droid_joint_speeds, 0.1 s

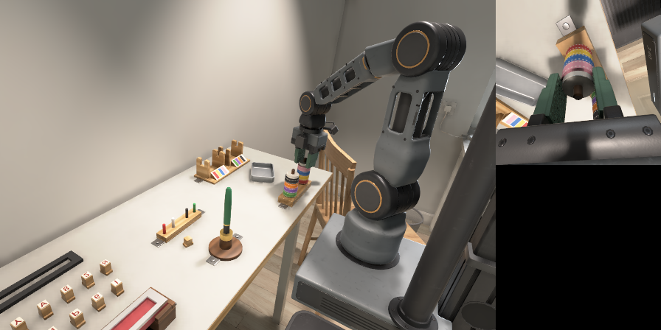R joints 32 -6 134 0 52 75, 309 -154 98, 0 0 -100, -96 29 0, 34. Torso joints 434. Base. Camera 46 704 494, 43 -79 -44, -86 -51 7

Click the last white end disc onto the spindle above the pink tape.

[0.00, -0.07, -0.04, 0.00, 0.11, 0.00, 1.00, 0.000, 0.000, 0.000, 0.00]
